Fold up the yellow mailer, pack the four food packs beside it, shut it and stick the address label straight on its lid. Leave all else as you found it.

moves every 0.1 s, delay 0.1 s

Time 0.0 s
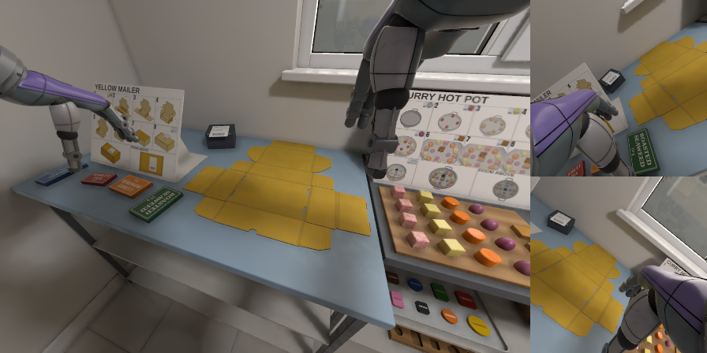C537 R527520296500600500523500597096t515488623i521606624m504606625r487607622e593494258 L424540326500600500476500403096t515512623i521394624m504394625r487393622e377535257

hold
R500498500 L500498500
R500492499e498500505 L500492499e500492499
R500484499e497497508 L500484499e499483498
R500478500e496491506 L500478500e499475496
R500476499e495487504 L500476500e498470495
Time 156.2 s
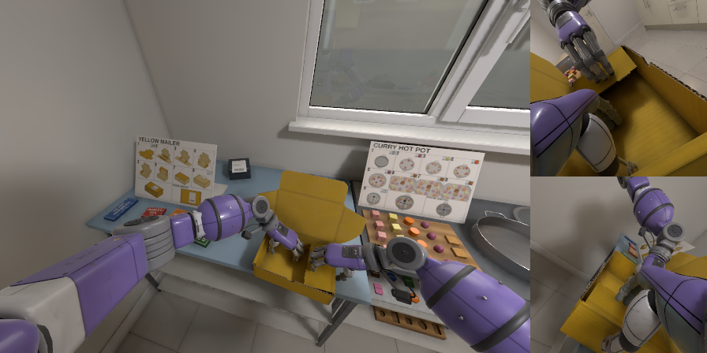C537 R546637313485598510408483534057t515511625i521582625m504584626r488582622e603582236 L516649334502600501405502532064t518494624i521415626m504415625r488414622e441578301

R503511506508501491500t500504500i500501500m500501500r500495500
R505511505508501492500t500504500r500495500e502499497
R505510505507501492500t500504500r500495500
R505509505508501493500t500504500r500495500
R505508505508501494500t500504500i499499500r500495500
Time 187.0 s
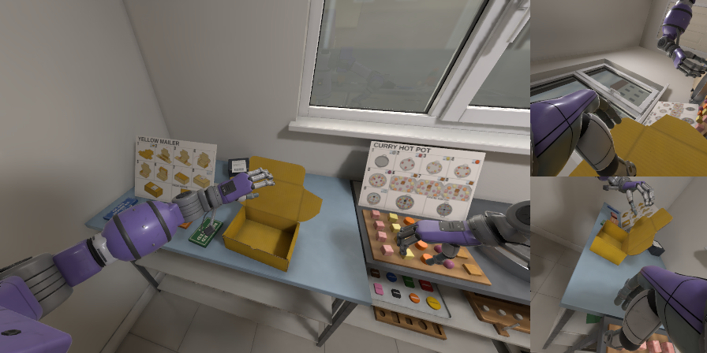C537 R602613313500600500416500555042t515518624i521575625m504575626r487576622e618560230 L496592358565546560439579505063t515493624i521415625m504414625r488414622e403578278

L461516499492477506500e482501469
L464524490489482510500e482499470
L470526482487488512500e484496473
L477529474486493514500e485494476
L483527466486499516500e486492479
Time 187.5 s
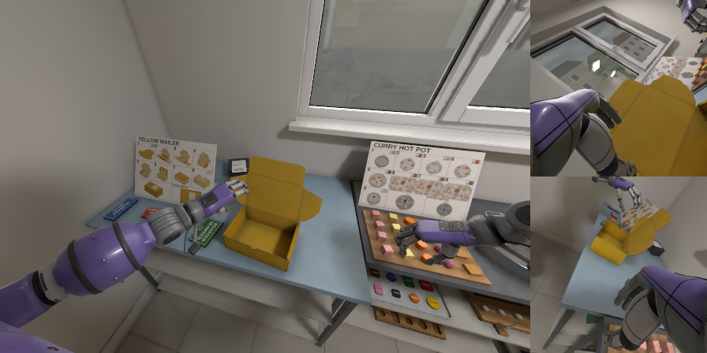C537 R602613313500600501416500555042t515518624i521575625m504575626r487576622e618561230 L476603354534566567432566470063t515493624i521415625m504414625r488414622e393578262

L487526460485504516500e487491481
L492521458486508514500e489490484
L495517459487509511500e491490487
L497514459488511510500e491490489
L499509464490511508500e493492492
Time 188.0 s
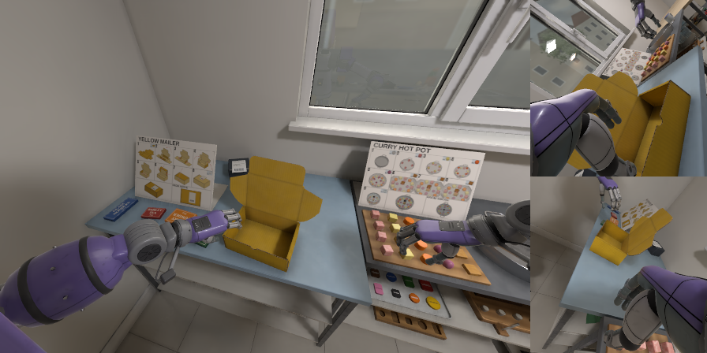C537 R602613313500600501416500555042t515518624i521575625m504575626r487576622e618560230 L470616331520587544414537465063t515493624i521415625m504414625r488414622e387574252

L500506469492510506500e495493495
L500504477495508504500e496494496
L501502485496505502500e497496498
L501501493498502501500e499498500
L500500498
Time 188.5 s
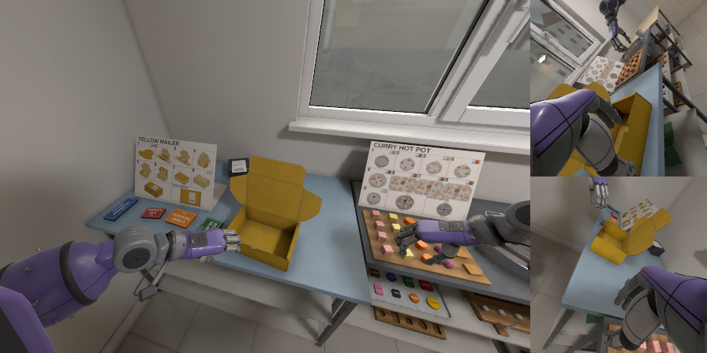C537 R602613313500600501416500555042t515518624i521575625m504575626r487576622e618560230 L470619317518593532407526474063t515493624i521415625m504414625r488414622e384570249

hold
L500500500
hold
B500501500
B502505499
B505511498
B508516496
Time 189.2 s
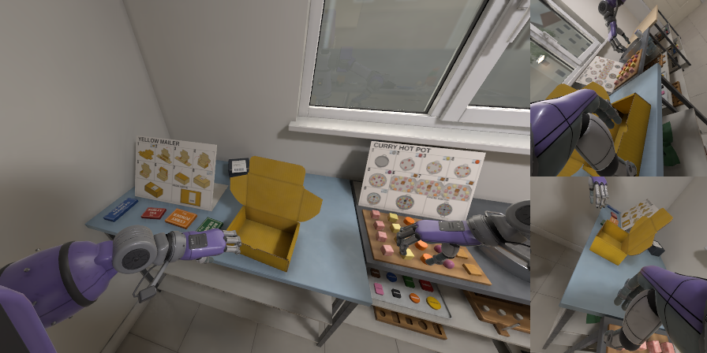C537 R601613313500600501416500555042t515518624i521575625m504575626r487576622e617560231 L470619317517593532407526475063t515493624i521415625m504414625r488414622e383570249

B510522495
B512527494
B514530493
B516532492
B517535491
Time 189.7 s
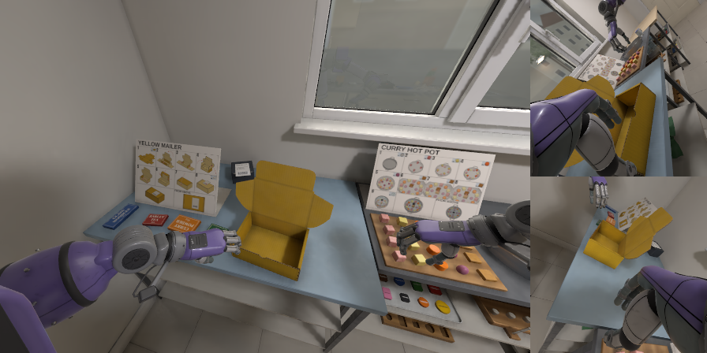C537 R602613313500600501416500555042t515518624i521575625m504575626r487576622e618560230 L470619317517593532407526474063t515493624i521415625m504414625r488414622e384570249

B517536491
B516535492
B516534492
B515532492
B513529493
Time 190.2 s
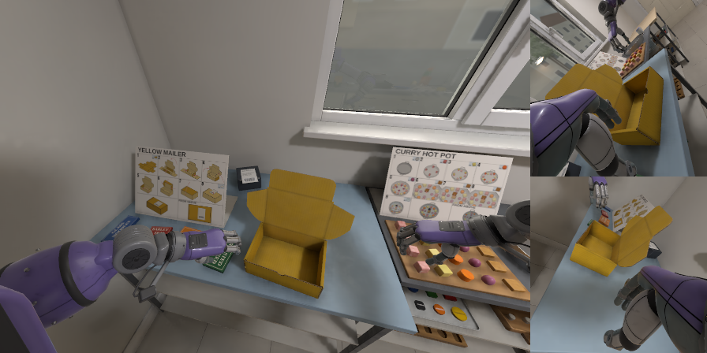C537 R602613313500600501416500555042t515518624i521575625m504575626r487576622e618560230 L470619317517593532407526474063t515493624i521415625m504414625r488414622e384570249

B511525494
B510521495
B508516496
B505510498
hold
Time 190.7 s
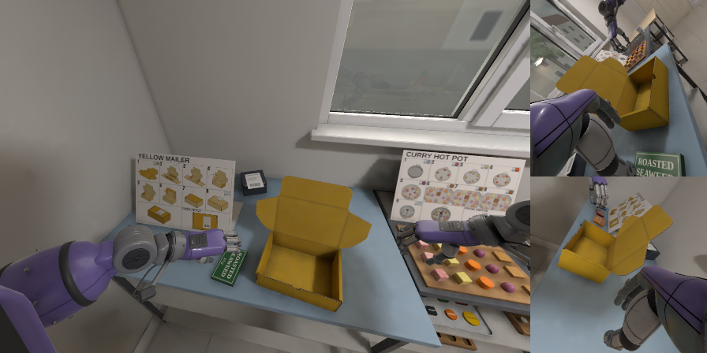C537 R602613313500600500416500555042t515518624i521575625m504575626r487576622e618560230 L470619317518593532407526474063t515493624i521415625m504414625r488414622e384570249

hold
hold
hold
hold
hold
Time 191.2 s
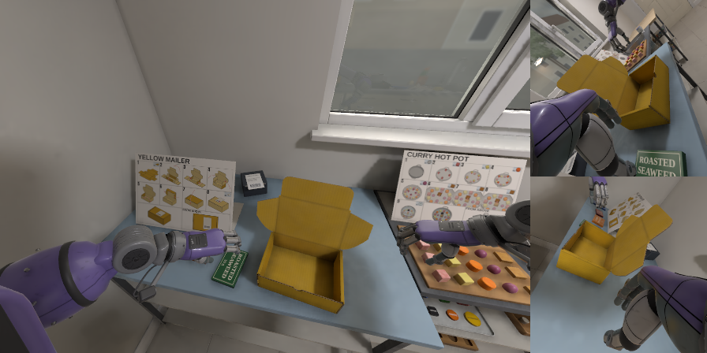C537 R602613313500600501416500555042t515518624i521575625m504575626r487576622e617560230 L470619317517593532407526475063t515493624i521415625m504414625r488414622e384570249

hold
hold
L500507503496506502500t500504500i500495500m500496500r500495500
L500513507492512505500t500510500i500489500m500490500r500490500
L499515510491515506500t500515500i500485500m500485500r500485500
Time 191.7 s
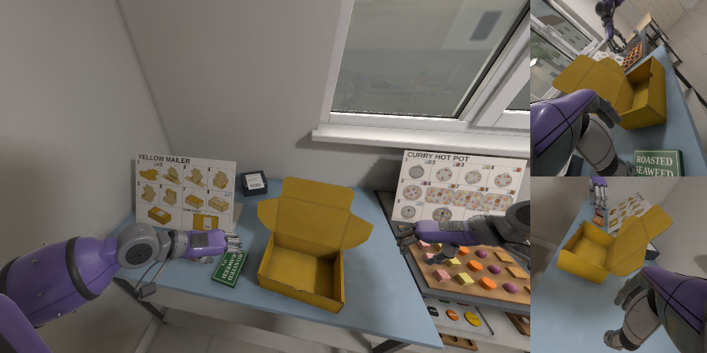C537 R602613313500600501416500555042t515518624i521575625m504575626r487576622e618560230 L470621318517595527405523479067t515494624i521412625m504412625r488411622e384569252

L501515508490515506500t500516499i500487500m500484500r500485500
L501515507490515506500r500489500
L501515507491515505500i500495499
L501515508491515505500
L501515508491514506500
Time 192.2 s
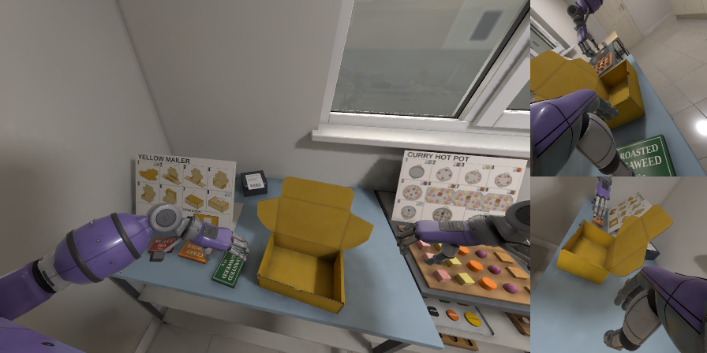C537 R602613313500600500416500555042t515518624i521575625m504575626r487576622e618560230 L470629321512599506401511504096t515512623i521395625m504394626r488393622e393576265

L501515508491514506500
L501515508491514506500
L501515507492513505500
L501516505493511505500
L501517503496506503500
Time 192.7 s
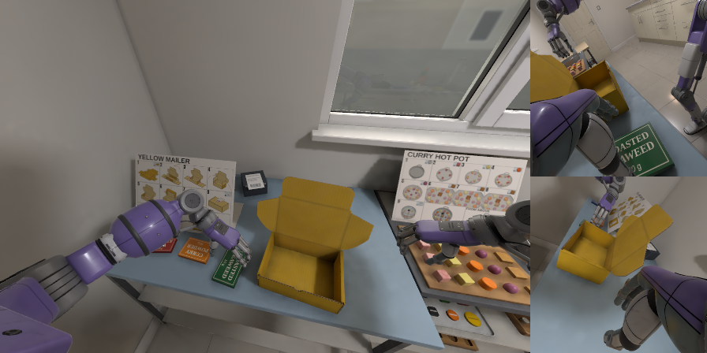C537 R602613313500600500416500555042t515518624i521575625m504575626r487576622e618560230 L470638324501599488404504529096t515512623i521394624m504394626r488393622e407582279

L500515501
L499510499
L500504499
hold
hold
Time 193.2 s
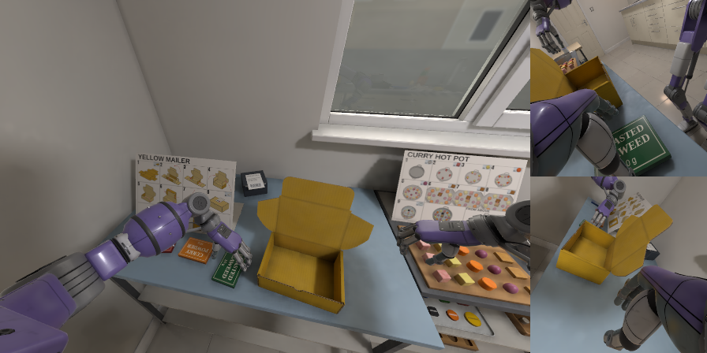C537 R602613313500600501416500555042t515518624i521575625m504575626r487576622e618560230 L470643324499599486405503531096t515512623i521394624m504394626r488393622e412584281

hold
hold
hold
L500499501
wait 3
L500507498t500491502i500505502m500504500r500505500
L500515497
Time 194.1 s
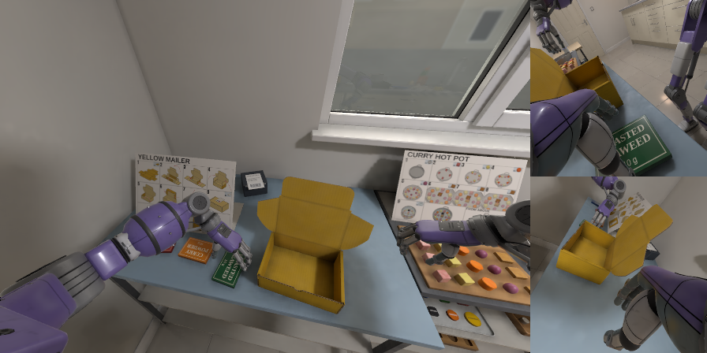C537 R602613313500600500416500555042t515518624i521575625m504575626r487576622e618560230 L470643325499599486405503531096t515512623i521394624m504394626r488393622e412584281

L500517498t500492501m500504500
L500514500t500496500i500504500m500505500r500503499
L500509500t500497500i500504500r500504500
Lt500496500i500503500m500505500r500504500
Li500503500m500505500r500505500
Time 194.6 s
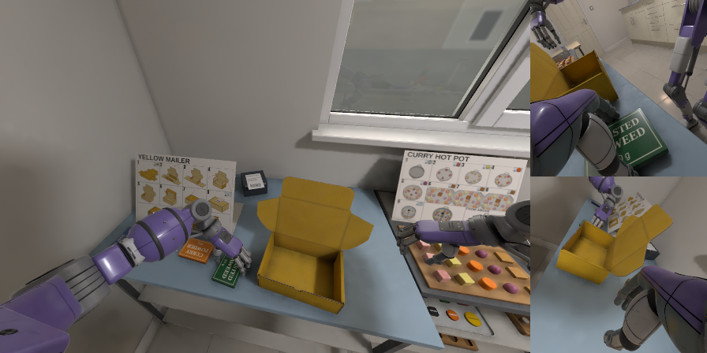C537 R602613313500600501416500555042t515518624i521575625m504575626r487576622e618560230 L470649324499599486405503531086t515503625i521402626m504401625r488400622e414586281

Li500504500m500505500
Lt500495500m500505500r500504500
Lt500495500i500503500m500505500r500505500
Lt500494500i500503500m500505500r500505500
Lt500499500m500505500r500505500
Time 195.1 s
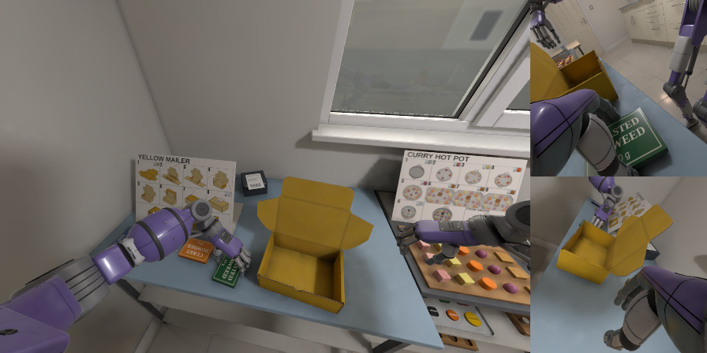C537 R602613313500600500416500555042t515518624i521575625m504575626r487576622e618560230 L470649324499599486405503531079t515500624i521407626m504407625r488407622e414586281

Lt500497501i500499500m499500500r499500500
L499500500t500488501i500502500m500502500r500501500
L499493500t500479501i499508501m500504500r500502500
L500484500t501474500i499512501m500507500
L500479500t500477499r500504500
L500481500i500512500
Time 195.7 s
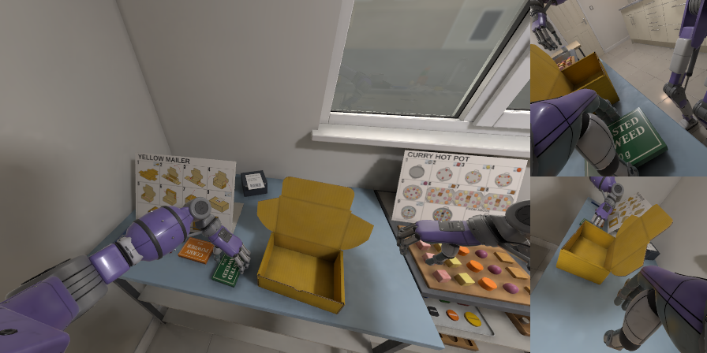C537 R602613313500600500416500555042t515518624i521575625m504575626r487576622e618560230 L470646324499599486405503531074t516497625i521408626m504408625r487408622e413585281

L500488500
Lr501505500
hold
hold
L508486501499493501500
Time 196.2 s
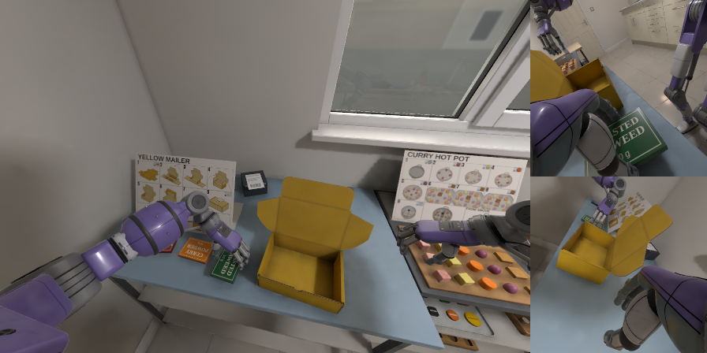C537 R602613313500600501416500555042t515518624i521575625m504575626r487576622e618560230 L470641324499599486405503531074t516497625i521408626m504408625r488409621e411583281

L517473502498485501500
L520471502498481501500
L519476501498481501500
L519480501498481501500t498478499
L520484500498481501500
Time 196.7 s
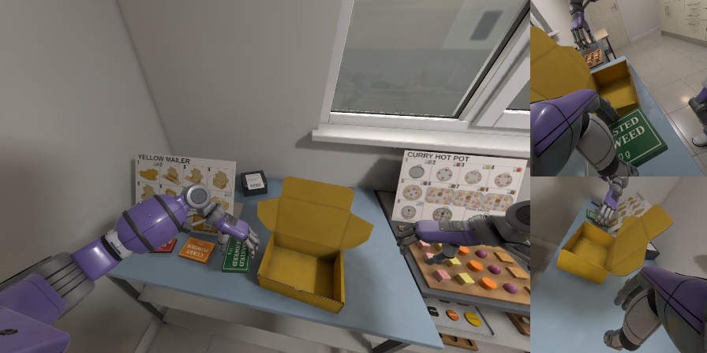C537 R602613313500600501416500555042t515518624i521575625m504575626r487576622e618560230 L479629325501599483400502503074t516497625i521409626m504408625r488409621e409582280

L521487500498481500500
L521490499499481500500
L521492498500481500500
L523494498501481500500
L523496497501481500500
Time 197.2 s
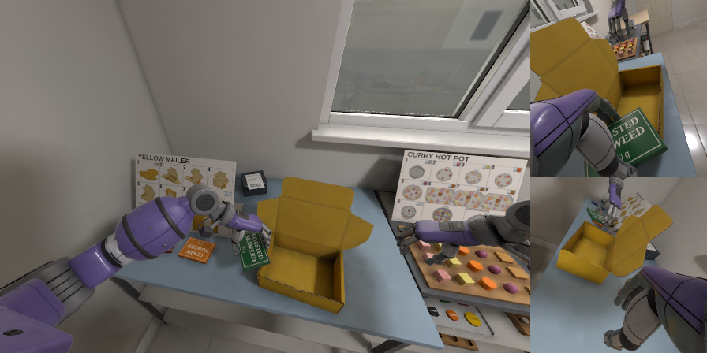C537 R602613313500600500416500555042t515518624i521575625m504575626r487576622e618560230 L491623324506598482406500467074t515497625i521409626m504408625r488409621e409583279

L524498496501481501500
L525500496502481501500
L525501496502481501500
L526502495502481500500
L527503495502481500500
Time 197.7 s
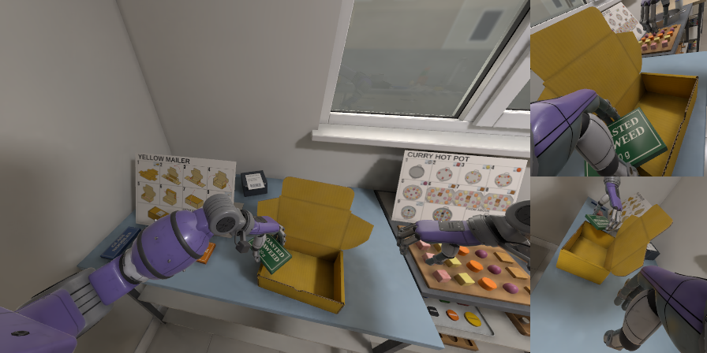C537 R602613313500600500416500555042t515518624i521575625m504575626r487576622e618560230 L504622323510599488423500436074t515497625i521409626m504408625r488409621e416590277

L528505495503481501500
L529506494503481501500
L529506494502481500500
L529506494501481500500
L530507493500481500500
